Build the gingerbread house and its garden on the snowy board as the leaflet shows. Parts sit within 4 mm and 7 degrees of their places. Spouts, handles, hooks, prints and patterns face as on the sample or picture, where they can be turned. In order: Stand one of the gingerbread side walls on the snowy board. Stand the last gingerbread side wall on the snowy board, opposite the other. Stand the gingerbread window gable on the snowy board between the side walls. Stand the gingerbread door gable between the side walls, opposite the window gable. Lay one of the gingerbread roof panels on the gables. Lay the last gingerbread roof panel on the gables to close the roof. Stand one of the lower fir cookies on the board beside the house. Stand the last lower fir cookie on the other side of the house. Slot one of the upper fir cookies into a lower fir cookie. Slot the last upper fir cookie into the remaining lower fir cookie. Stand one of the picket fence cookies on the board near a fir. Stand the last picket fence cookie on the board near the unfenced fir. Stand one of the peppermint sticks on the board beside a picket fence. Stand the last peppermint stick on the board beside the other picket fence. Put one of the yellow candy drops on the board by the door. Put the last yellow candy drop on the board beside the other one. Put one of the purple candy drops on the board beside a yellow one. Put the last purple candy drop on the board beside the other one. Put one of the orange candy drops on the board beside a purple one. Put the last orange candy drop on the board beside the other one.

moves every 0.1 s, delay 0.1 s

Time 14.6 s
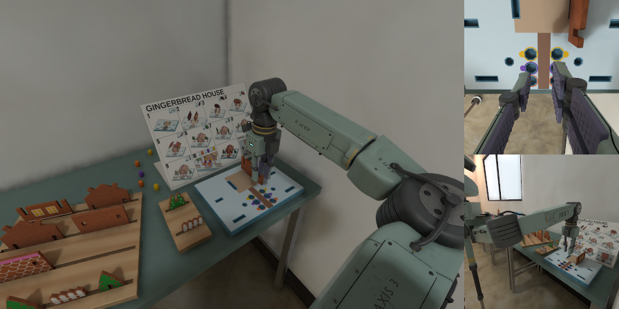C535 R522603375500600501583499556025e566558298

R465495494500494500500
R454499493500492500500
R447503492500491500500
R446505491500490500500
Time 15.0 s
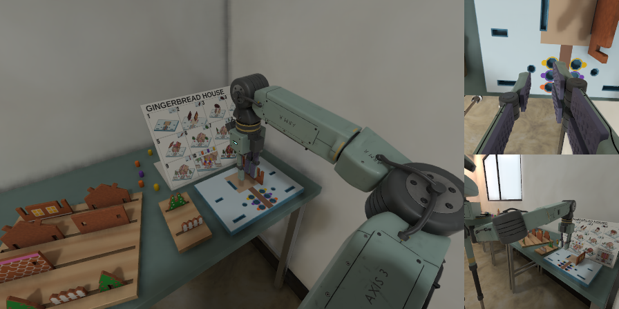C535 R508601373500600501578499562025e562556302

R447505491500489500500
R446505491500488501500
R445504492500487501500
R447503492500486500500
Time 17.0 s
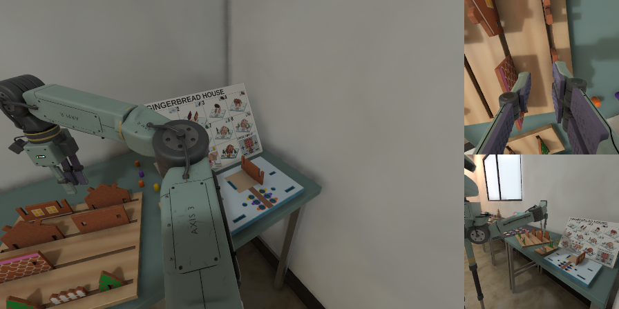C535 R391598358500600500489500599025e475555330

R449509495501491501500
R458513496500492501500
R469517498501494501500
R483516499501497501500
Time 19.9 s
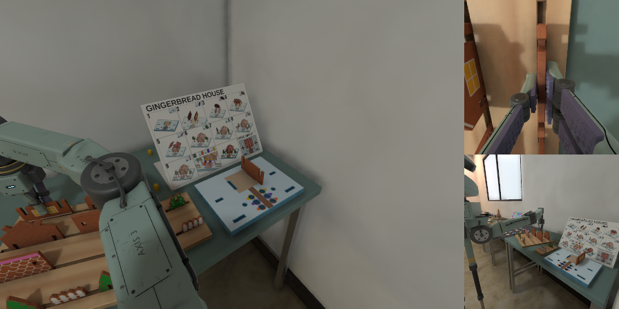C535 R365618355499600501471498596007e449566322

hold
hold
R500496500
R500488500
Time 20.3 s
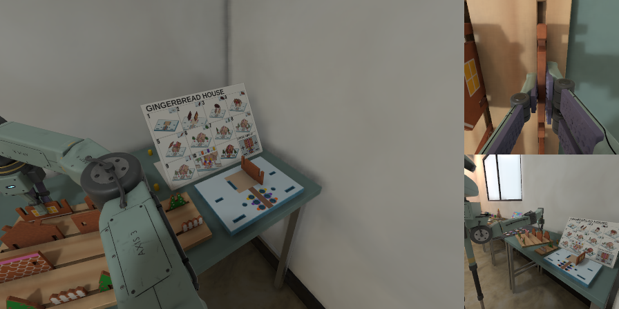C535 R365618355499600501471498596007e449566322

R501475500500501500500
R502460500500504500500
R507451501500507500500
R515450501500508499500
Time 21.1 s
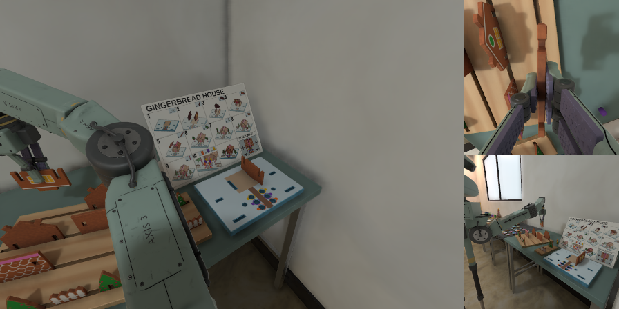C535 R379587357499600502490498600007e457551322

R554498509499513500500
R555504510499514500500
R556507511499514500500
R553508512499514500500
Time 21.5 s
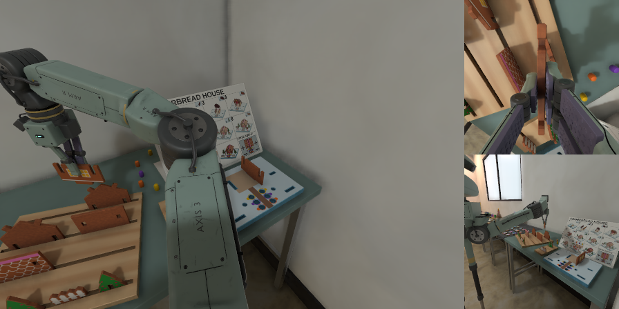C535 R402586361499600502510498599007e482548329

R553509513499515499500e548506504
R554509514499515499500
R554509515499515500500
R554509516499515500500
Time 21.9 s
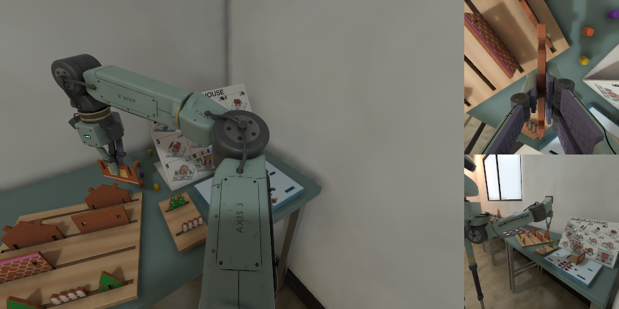C535 R425590367500600501531499595007e503550330

R553508516499515500500
R553509516500514499500
R553509517500514499500
R553510517500514500500
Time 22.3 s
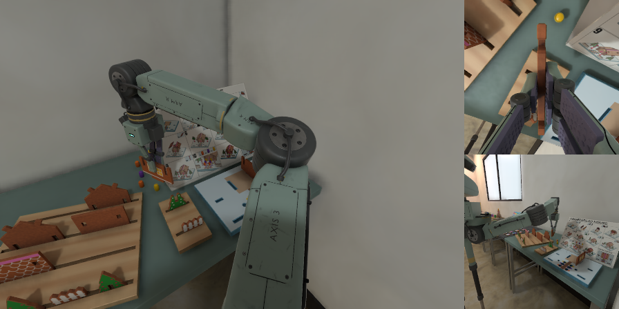C535 R448594373500600501551499586007e522552327

R552510516500514500500
R551510516500513500500
R551510515499512500500
R552512515499512499500
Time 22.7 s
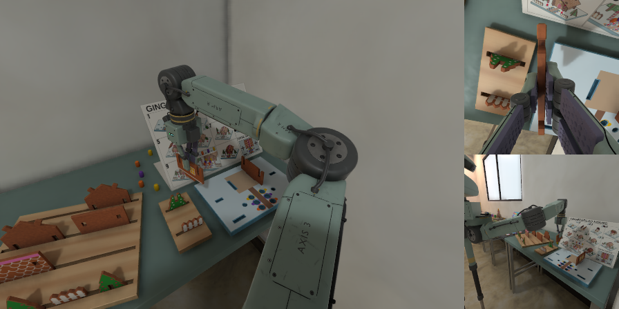C535 R471598380499600501568500573007e537554322

R553514515500512499500
R551516515500510500500
R545518513500509500500
R535520510500507500500
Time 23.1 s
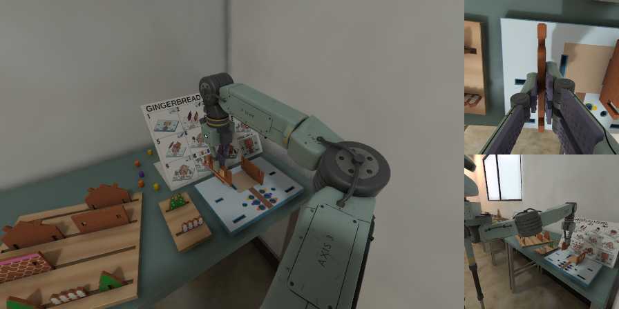C535 R493605387499600500579501561007e547557316

R521519506501504499500
R509515502501502499500
R501510500
hold
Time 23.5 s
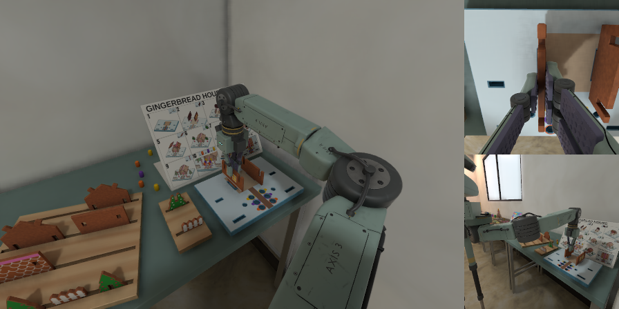C535 R501612388500600501582500557007e552561314

hold
hold
hold
R500498499
hold
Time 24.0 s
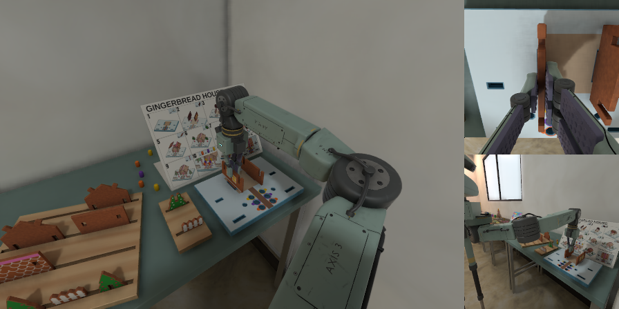C535 R501613388500600501582500557007e552562314

R500500499
R500504500
R500507500
R500507500
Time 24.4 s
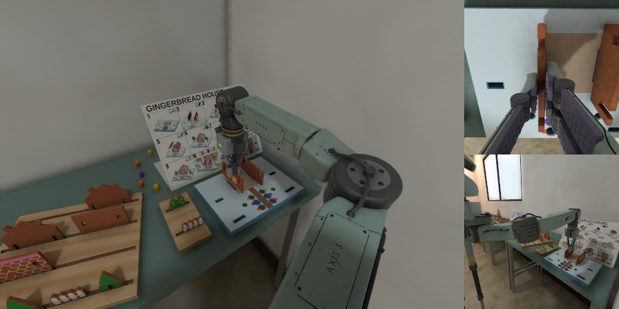C535 R501613388500600501582500557007e552562314

R500505500
R500504500
hold
hold
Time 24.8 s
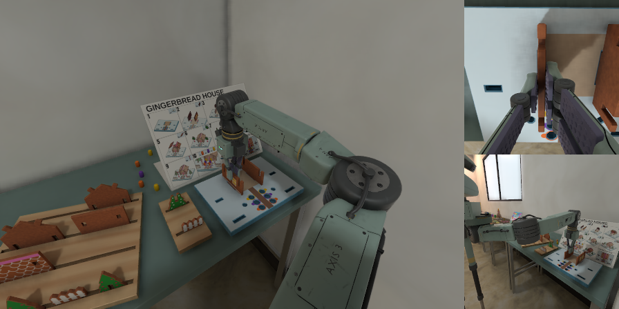C535 R501616388500600501582500557007e553563314

hold
R500500500500500500518
hold
hold
hold
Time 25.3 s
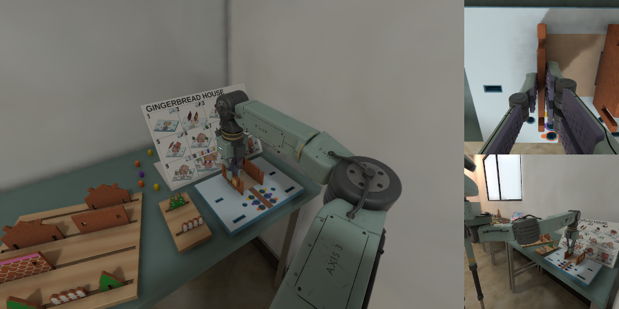C535 R501616388500600501582500557012e553563314

hold
hold
R500496500
R500488500
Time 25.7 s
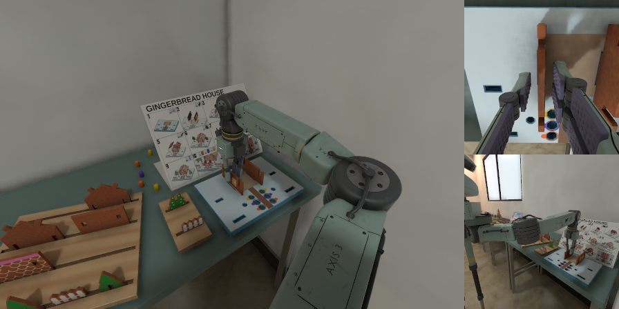C535 R501616388500600501582500557025e553563314

R497477499500499500500
R494466497500498500500
R483465493500495500500
R466471486500492500500
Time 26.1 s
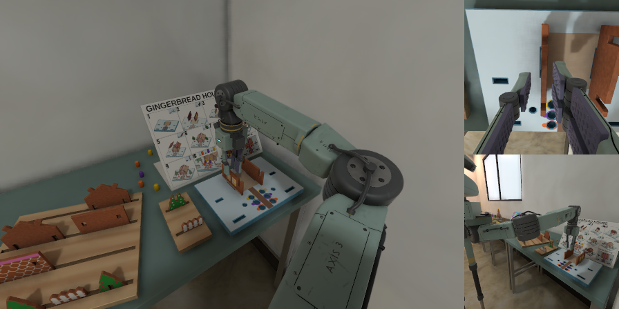C535 R500607388500600501582500558025e551559314

R454482481500490500500
R451488479500489500500
R449492478499487500500
R449495478499486500500
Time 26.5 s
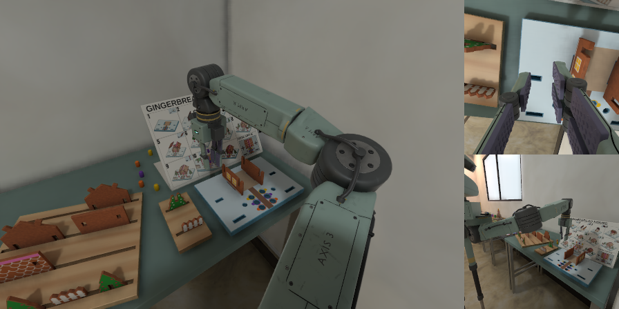C535 R482597380500600501573499569025e545553317

R449496479500486500500
R449496478500485500500
R448497478500484500500
R450497479500484500500
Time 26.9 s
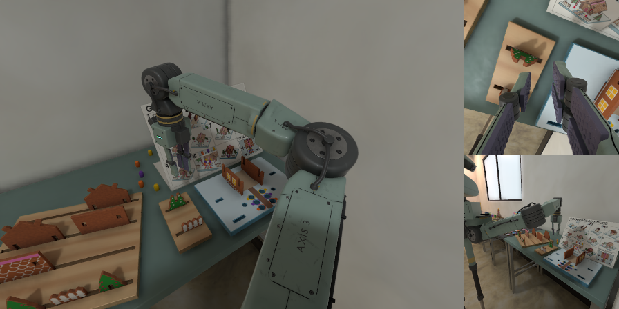C535 R460595371500600501556499583025e534551322

R448497478500484501500
R449496478500484501500e464502512
R449496478500484500500
R448497478500483500500
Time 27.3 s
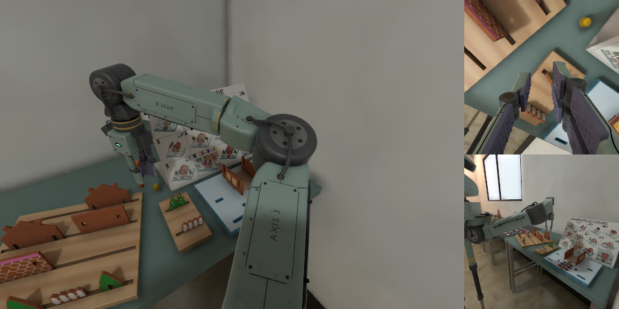C535 R438593362500600501534499594025e519550328

R449496479500484500500
R449496479500484500500
R449497478500485501500
R448497477500485501500
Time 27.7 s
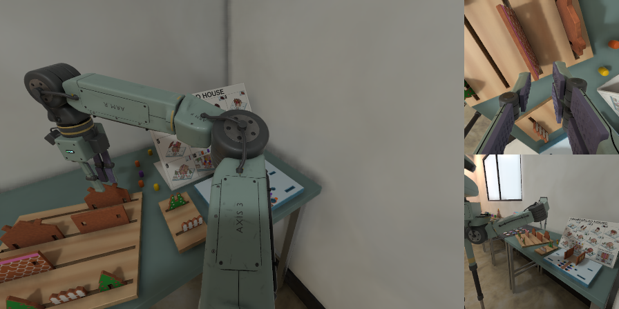C535 R415591353501600501510499599025e500549330

R449497479500486500500
R449498479500486500500
R449501478500487501500
R449504478500488501500
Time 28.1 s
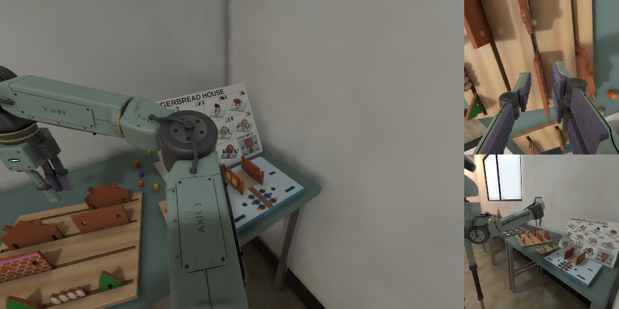C535 R392590343501600500488500599025e479550329

R456509481501490501500
R466516486501493501500
R479518491500495501500
R491516497
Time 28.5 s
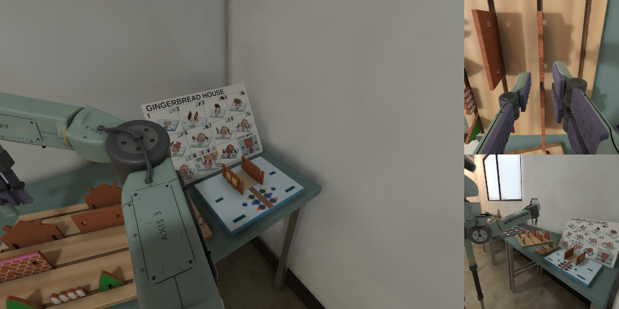C535 R373594335500600501473500596025e461552324

R498510500500499500500
hold
hold
hold
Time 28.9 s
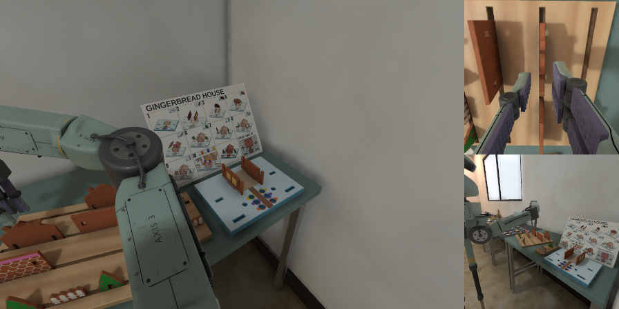C535 R371599334500600500471500596025e459555324

R500506500
R500513500
R500518500
R500519500
R500520500
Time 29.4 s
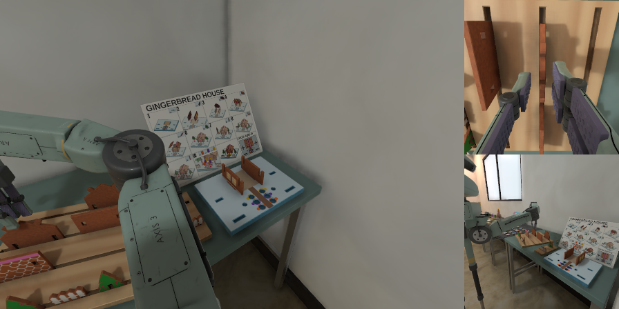C535 R371603334500600500471500596025e460557325

R500520500
R500515500
R500508500
R500503500
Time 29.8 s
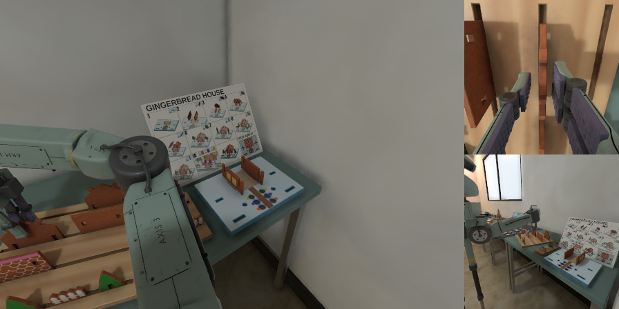C535 R371611334500600500471500596025e460560326

hold
hold
hold
R500500500501500500475
hold
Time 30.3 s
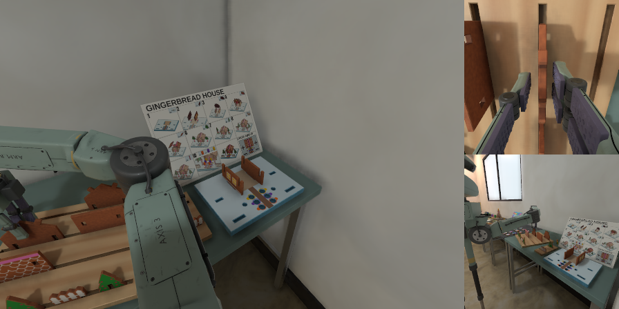C535 R371612334500600500471500596025e460561327

hold
hold
hold
hold
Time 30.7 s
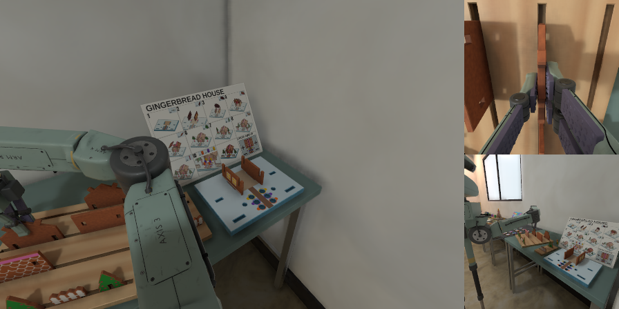C535 R371612334500600501471499596007e460561327

hold
hold
R500495500
R500488500
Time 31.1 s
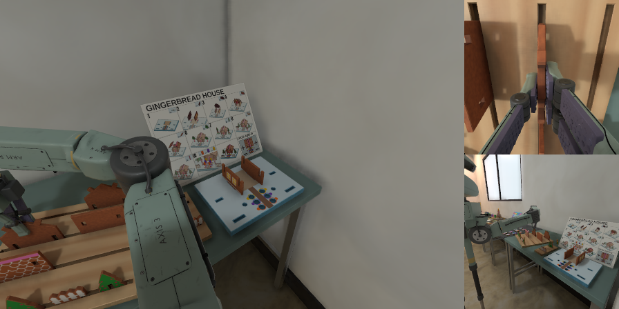C535 R371612334500600501471499596007e460561327

R502475500
R504460502500499500500
R511453507499498500500
R521453513499498500500
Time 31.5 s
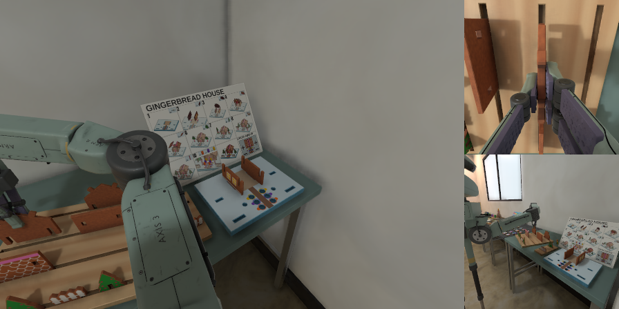C535 R372602335500600501470499596007e461556325

R532464520500498500500
R542477526500497500500
R547490528500497500500
R548499529500497500500
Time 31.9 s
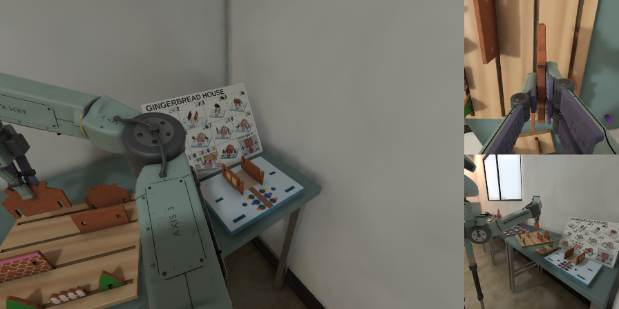C535 R385586342499600501467499594007e471549327

R548504529500497499500
R548507528499497499500
R549508528499497499500
R550509528500496500500
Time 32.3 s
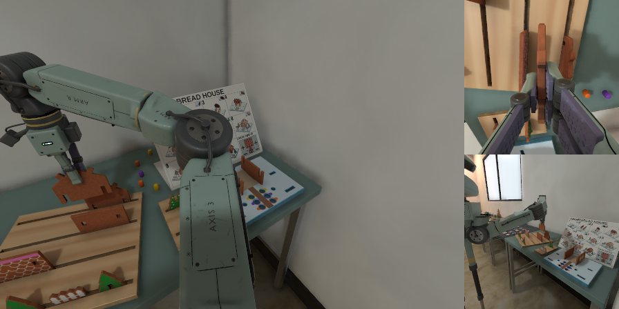C535 R406587355499600501463499593007e490550330

R549507528500496500500
R549506527500496499500
R550505526500496499500
R550503526500497500500
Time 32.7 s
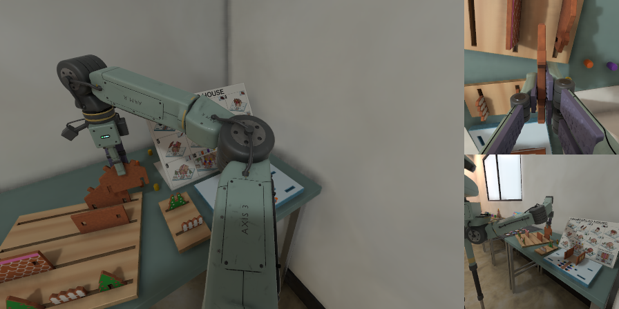C535 R427590366500600500457499590007e507553331

R551500526500497500500
R550499525500496499500
R550498524500496499500e526494490
R550496524500497500500e525493489
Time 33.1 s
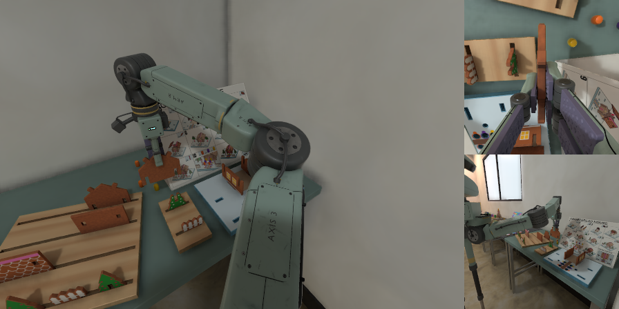C535 R449591377499600500452499588007e522555328

R551494525500497500500e521496491
R551494525500497500500
R550495524500497499500
R551494525500497499500
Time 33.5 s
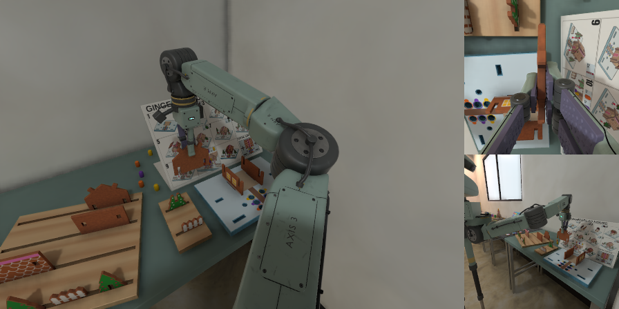C535 R471589388499600500448500585007e531553324

R550495525
R552498525501498499500
R545503522501498500500
R533508517
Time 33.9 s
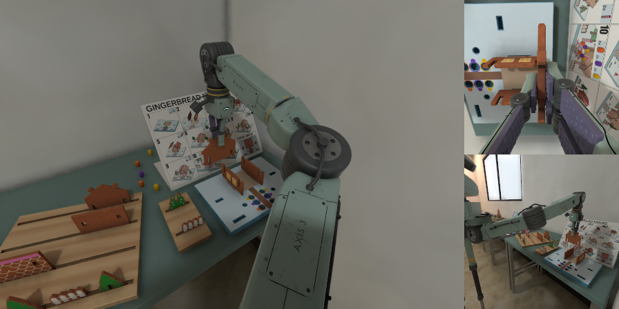C535 R494587398499600500445500583007e535553323

R520512511500499499500
R508512505
R501509501
hold
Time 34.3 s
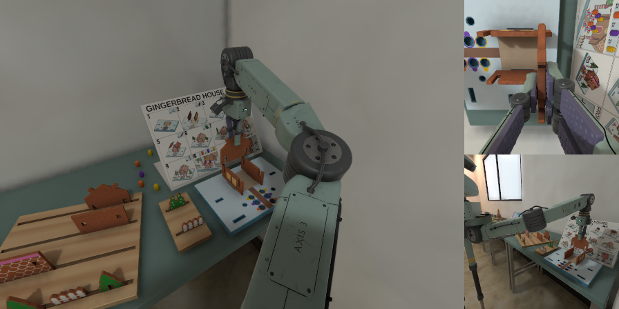C535 R504592404500600499443500582007e536556323

R500501499
hold
hold
R499501500
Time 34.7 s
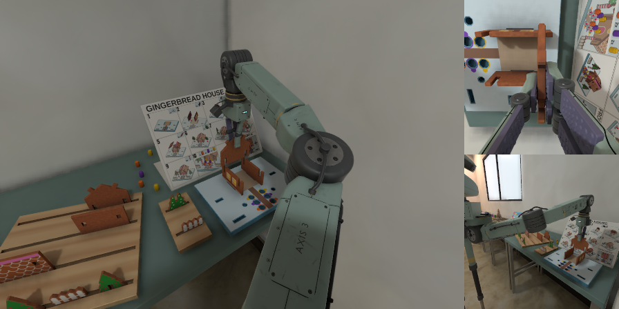C535 R504593403500600500443500582007e536556323

R499503500
R500505500
R500507500
R500508500500500501500
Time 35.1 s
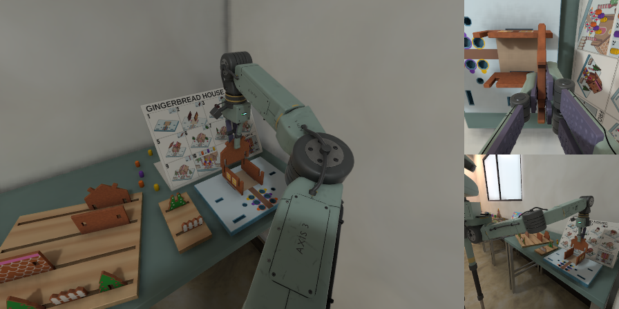C535 R504594403500600500443500582007e537557323

R500510500
R500512500
R500513500
R500511500
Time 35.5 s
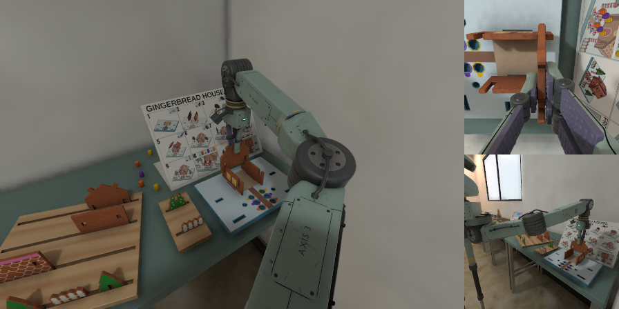C535 R504599403499600500443500582007e538559323

R500509500
R500510500
R500511500
R500512500
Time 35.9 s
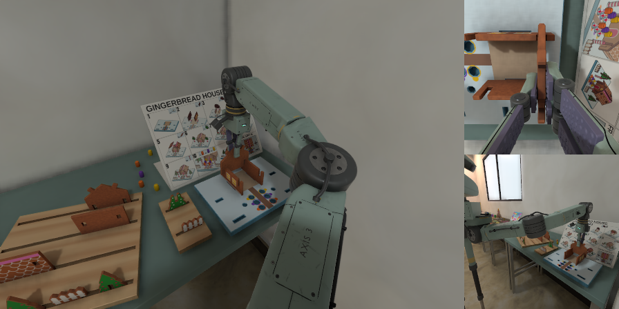C535 R504604403499600500443500582007e539562323

R500512500
R500510500
R500507500
R500504500
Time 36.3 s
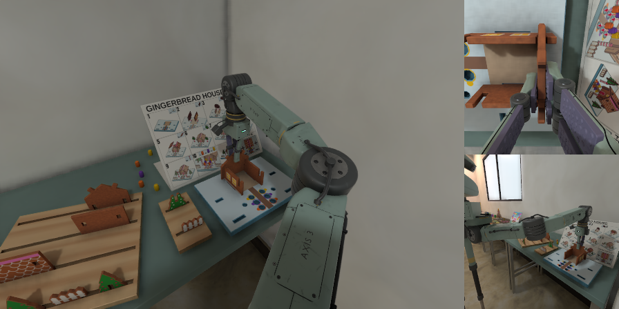C535 R504609403499600500443500582007e541564323

hold
hold
R500501500500500500518
hold
